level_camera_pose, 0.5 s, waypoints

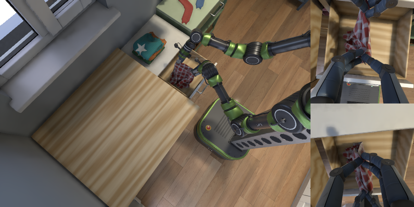R 208 1181 660, -9 99 6, 61 1 79, 0, tips 0 -6 145, 12 6 146, -12 5 146. L 301 1182 588, -36 90 23, 60 3 80, 0, tips 0 6 145, 12 -5 147, -12 -7 145. Base. Camera 1918, 3 96 28, 100 -3 0
R552795415491599506561501579000t500500500i500500500m500500500 L575795397464590523560503580000t500500500i500500500m500500500 B500500500

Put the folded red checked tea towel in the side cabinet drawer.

R565814432491599506561501579000t500525484i500481490m500480489 L588814414t500475485i500521488m500518491
